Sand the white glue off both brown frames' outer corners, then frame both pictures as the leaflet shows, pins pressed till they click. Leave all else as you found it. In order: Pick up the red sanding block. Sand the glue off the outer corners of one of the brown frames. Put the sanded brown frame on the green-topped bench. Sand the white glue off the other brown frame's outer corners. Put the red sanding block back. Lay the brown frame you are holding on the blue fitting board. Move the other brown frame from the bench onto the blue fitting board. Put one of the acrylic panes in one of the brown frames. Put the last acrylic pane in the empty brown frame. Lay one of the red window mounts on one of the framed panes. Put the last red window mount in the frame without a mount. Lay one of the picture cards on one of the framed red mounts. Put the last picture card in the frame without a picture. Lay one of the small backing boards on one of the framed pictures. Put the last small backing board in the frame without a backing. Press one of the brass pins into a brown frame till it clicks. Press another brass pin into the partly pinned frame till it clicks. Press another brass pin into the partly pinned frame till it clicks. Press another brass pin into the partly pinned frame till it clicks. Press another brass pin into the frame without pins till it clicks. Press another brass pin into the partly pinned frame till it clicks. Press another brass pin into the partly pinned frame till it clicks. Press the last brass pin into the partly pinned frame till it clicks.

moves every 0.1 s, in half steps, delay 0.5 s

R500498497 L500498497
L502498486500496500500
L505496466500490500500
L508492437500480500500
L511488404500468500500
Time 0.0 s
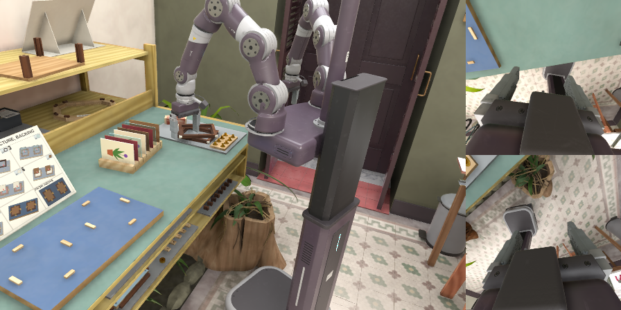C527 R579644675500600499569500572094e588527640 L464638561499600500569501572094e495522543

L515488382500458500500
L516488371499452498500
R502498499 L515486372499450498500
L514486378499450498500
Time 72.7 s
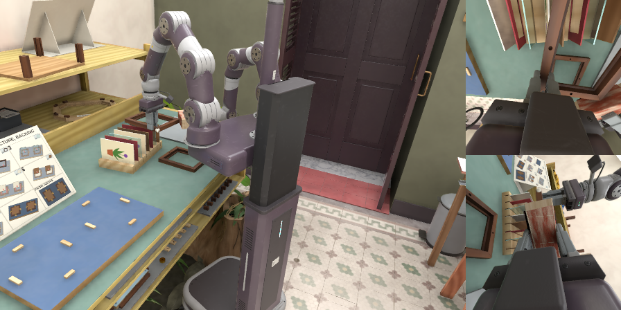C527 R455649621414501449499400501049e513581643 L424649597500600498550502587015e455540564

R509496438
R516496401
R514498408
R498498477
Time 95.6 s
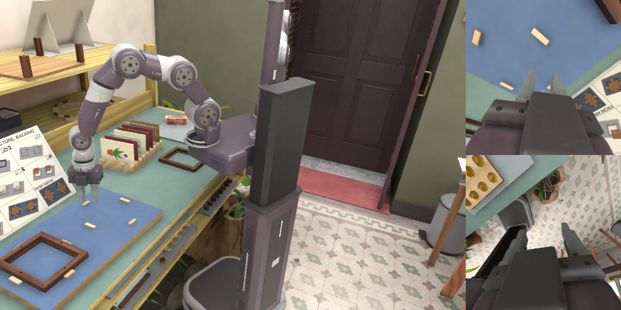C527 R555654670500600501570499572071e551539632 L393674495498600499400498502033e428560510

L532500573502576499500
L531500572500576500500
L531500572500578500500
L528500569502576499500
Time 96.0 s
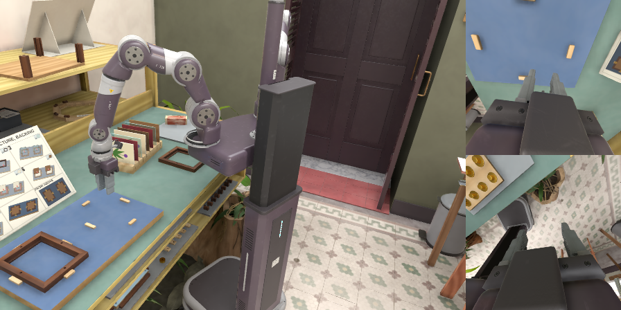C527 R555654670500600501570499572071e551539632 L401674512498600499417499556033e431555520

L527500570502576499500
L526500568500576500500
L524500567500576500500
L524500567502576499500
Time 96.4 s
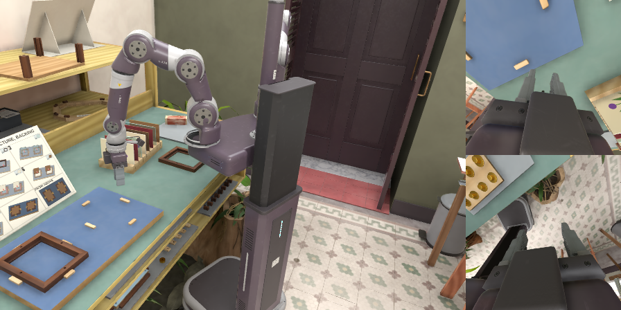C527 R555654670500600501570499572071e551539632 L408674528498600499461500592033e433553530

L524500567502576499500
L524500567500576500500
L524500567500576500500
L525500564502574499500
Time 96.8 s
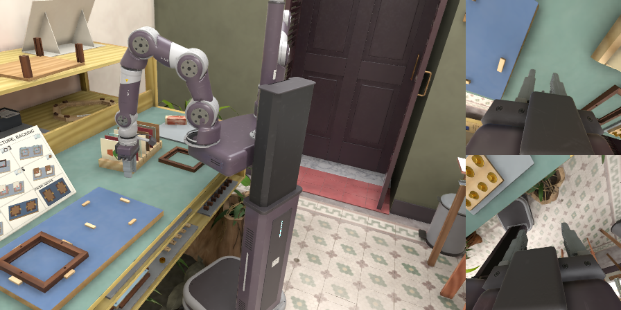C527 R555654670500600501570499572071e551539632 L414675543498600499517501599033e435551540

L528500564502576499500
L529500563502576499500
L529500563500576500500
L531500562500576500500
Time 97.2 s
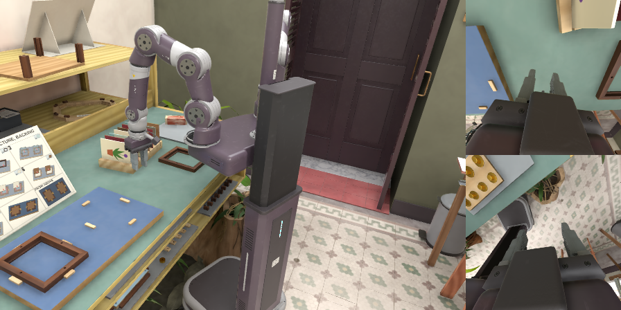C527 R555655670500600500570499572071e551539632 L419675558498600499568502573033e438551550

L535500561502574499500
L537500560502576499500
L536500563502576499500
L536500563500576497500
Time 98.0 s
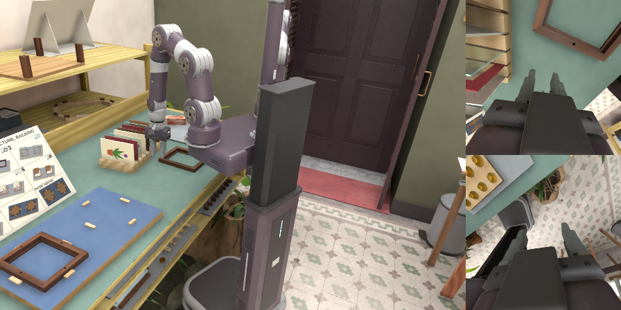C527 R555655670500600500570500572071e551539632 L433675585498600500595501468033e448552569

L538500571502576499500
L536502573500578497500
L536502573500576497500
L536500575502576499500
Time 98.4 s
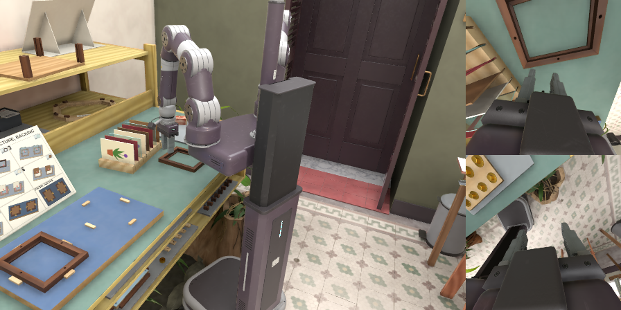C527 R555655671500600500570500572071e551539632 L441675599499600500562501422033e454553578

L534504569502568499500
L529514559502556499500
L518518541502540499500
L509518518502520499500
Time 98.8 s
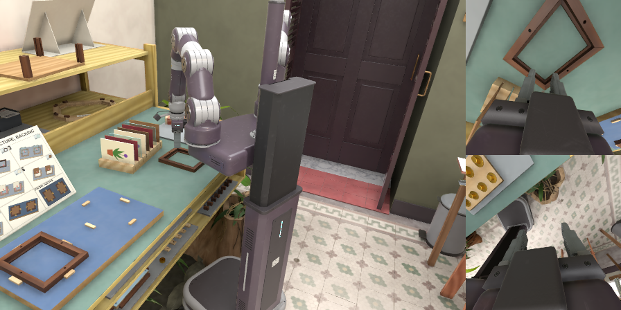C527 R555655671500600500570500572071e551539632 L449676614499600499509499400033e460556586

L502514506502508499500
hold
hold
hold
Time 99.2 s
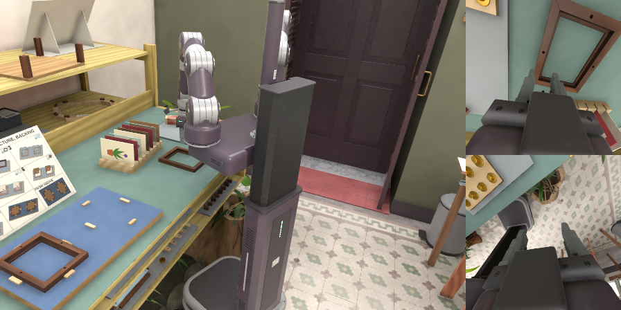C527 R555655671500600500570500572071e551539632 L456678628499600499464499407033e466560593

hold
hold
L499500496
L498500494
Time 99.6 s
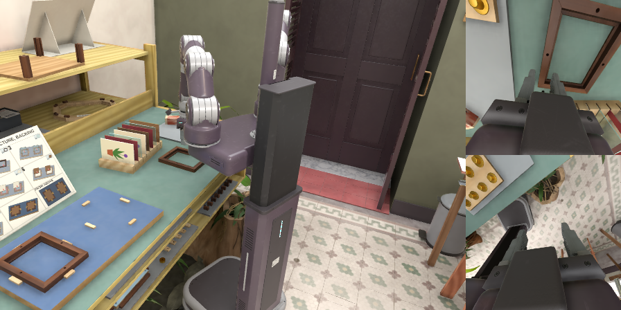C527 R555655671500600500570500572071e551539632 L456680630499600500457499409033e466564596

hold
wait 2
L499510496
L499524496
L499538496
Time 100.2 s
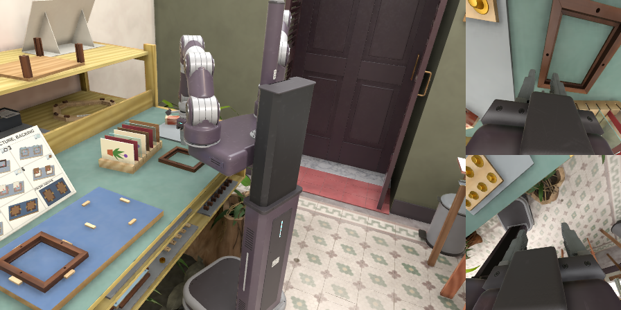C527 R555655671500600500570500572071e551539632 L456680630499600500458500409033e466564596

L499544498
L499536498
L499524498
L499510496
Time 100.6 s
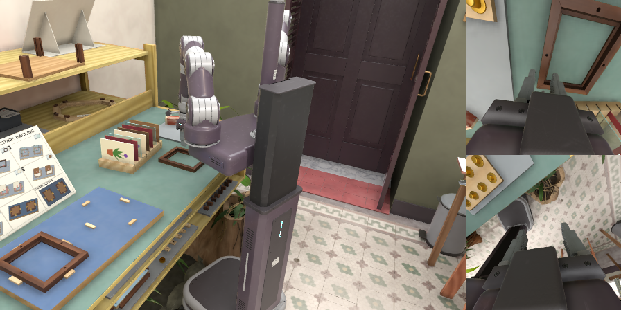C527 R555655671500600500570500572071e551539632 L456682629499600500458499409033e465564596

hold
hold
hold
L500500497500498500467
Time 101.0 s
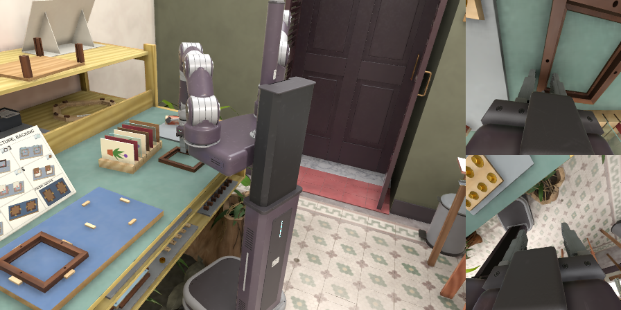C527 R555655671500600500570500572071e551539632 L456690629500600499458499409033e464571599

hold
L500498497
hold
hold
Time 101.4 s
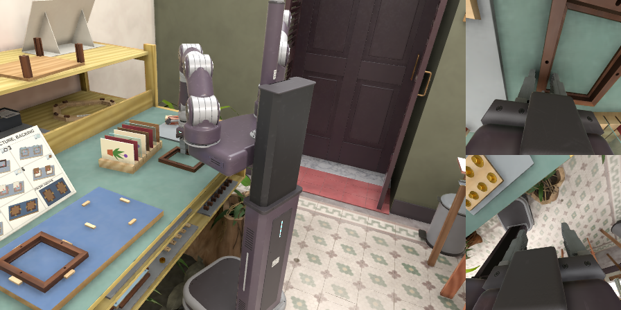C527 R555655671500600500570500572071e551539632 L456691629499600500458500409033e464572600

hold
L499484498
L499470496
L496470478500494500500
L491476457500484500500
L480478425500470500500
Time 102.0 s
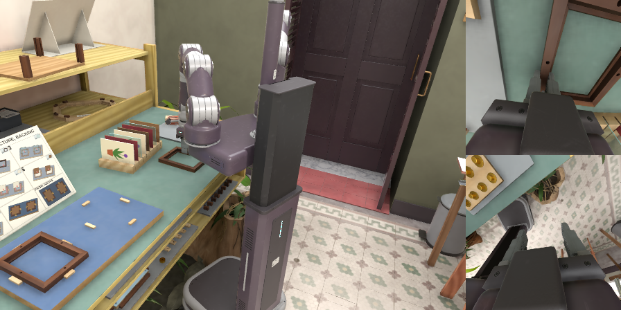C527 R555655671500600500570500572071e551539632 L456691629500600500459499409015e464572600

L469474398500456500500
L460476383500446500500
L455480376497438500500
L451484374497432500500
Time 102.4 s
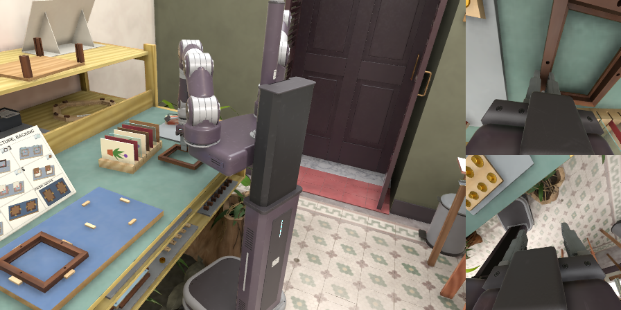C527 R555655671500600500570500572071e551539632 L455687626499600500462500408015e464568598

L449486374497428500500
L447486375497426500500
Re501500502 L449486378497424500500e460486410
Re501498502 L454488377498420501500e472490401
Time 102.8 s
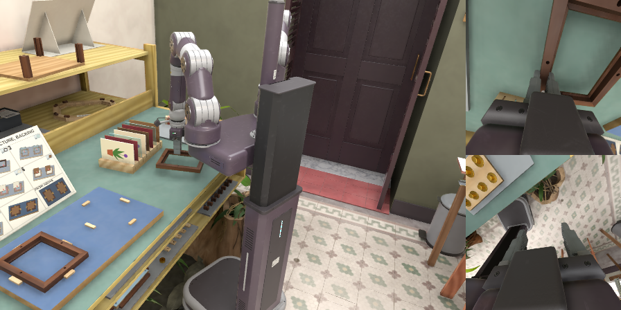C527 R555655671500600500570500572071e551539632 L448682605500600502495502400015e459560587

Re501500502 L459488381498422501500e478492404
L463488380499420498500
L469488381499420498500
L477492382499420498500
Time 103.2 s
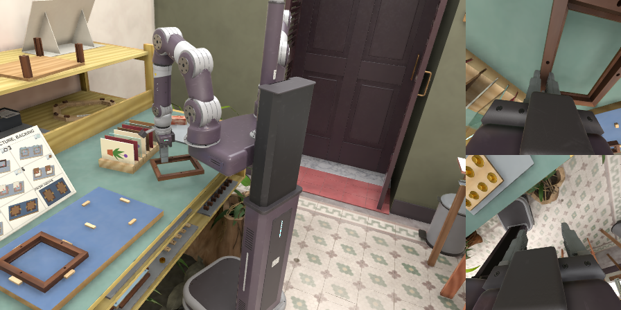C527 R555655671500600500570500572071e551539632 L437679578500600501548501412015e448554571

L483494380499420498500
L488496380498420501500
L495498379497420500500
L494500378499420498500
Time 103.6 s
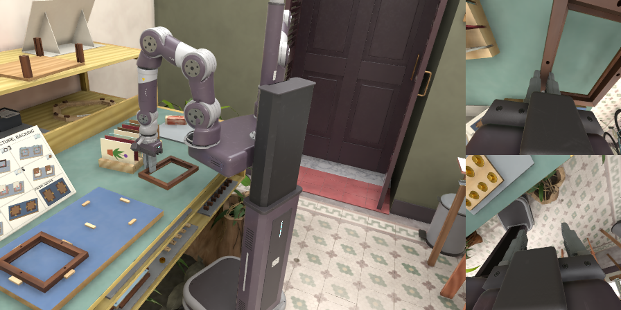C527 R555655670500600500570500572071e551539633 L428677553499600501589501454015e442552550

L488500377499422498500
L477498372497422500500
L467500375497426500500
L452500379499434498500
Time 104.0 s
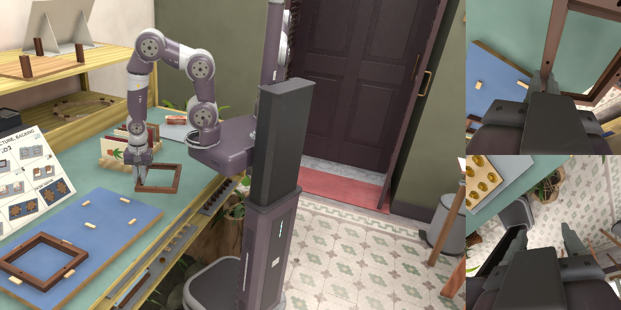C527 R555655670500600500570500572071e551539633 L425676527498600501599502512015e441551531

L441502387499442498500
L442508409497456500500
L451516434498470501500
L470520463498484501500
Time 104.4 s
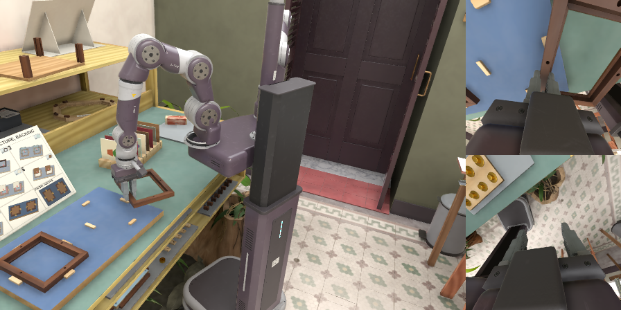C527 R555654670500600500570500572071e551539633 L422676501498600501576501564015e442553514

L486518485498492501500
L496508498
hold
L501498502
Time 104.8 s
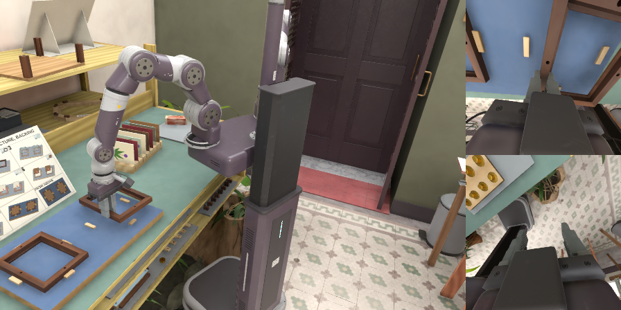C527 R555654670500600500570500572071e551539633 L410677479499600500547500588015e438559501

hold
hold
L500498500
hold
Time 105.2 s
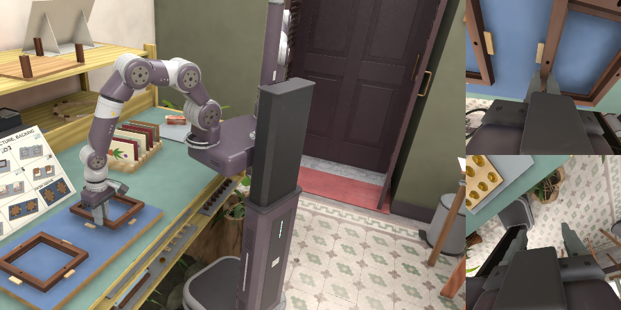C527 R555654670500600500570500572071e551538633 L408680476499600499542501591015e436564498

L501498502
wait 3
L500500503
L498504504503502500500
L498508504504502499500
L498508501
L501508502
L501510502
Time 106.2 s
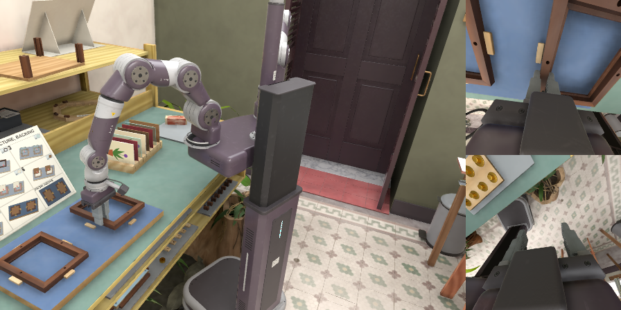C527 R555654670500600501570500572071e551538633 L408681476499600499542501591015e436564498

L501510502
L501508502
L503508500
L503508500
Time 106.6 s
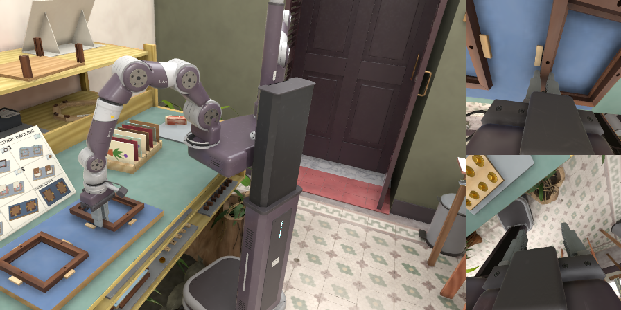C527 R555654670500600501570500572071e551538633 L407683476499600501542500591015e435566498

L501498502
hold
hold
hold
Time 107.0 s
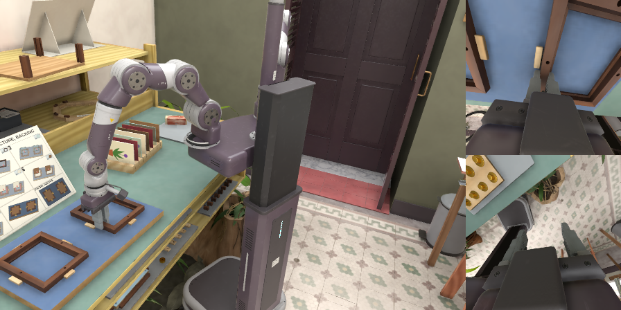C527 R555654670500600501570500572071e551538633 L407685476499600501542500591015e434567497

hold
hold
L500498500500500500518
hold
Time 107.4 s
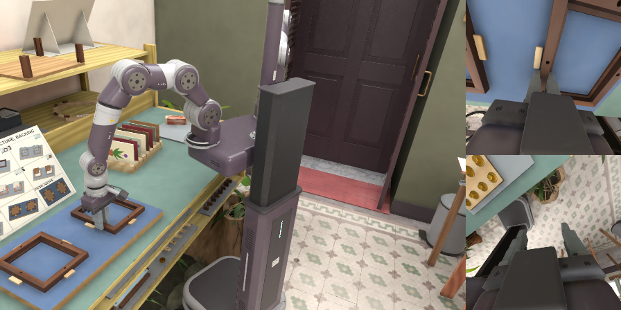C527 R555654670500600500570500572071e551539633 L407685476499600501542500591015e434568497

L501498502
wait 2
L501488502
L500474500
L500456500
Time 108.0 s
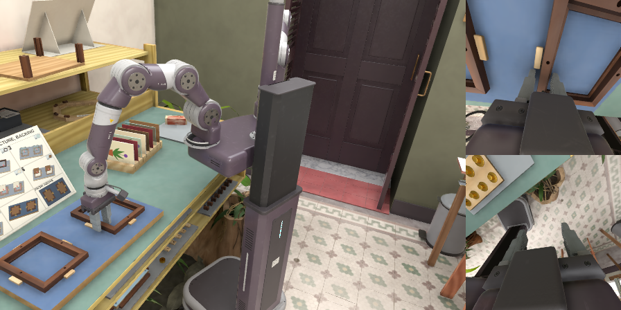C527 R555654670500600501570500572071e551538633 L407685476499600501542500591033e434568497

L500442500
L501452502
L501478502
hold
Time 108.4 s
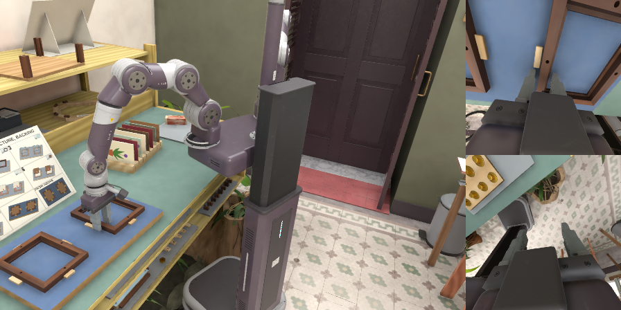C527 R555654670500600501570499572071e551538633 L407684476499600501542499591033e434567497

hold
B499500500
B492498503
L503498500 B480494509
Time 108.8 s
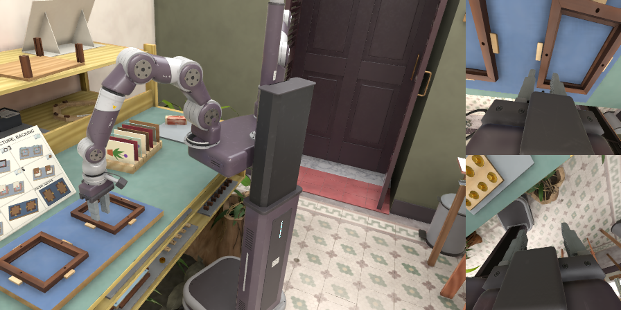C527 R555654670500600501570500572071e551538633 L407674476499600501542500591033e437560500

B467489515
B456486519
B447483522
B442482525
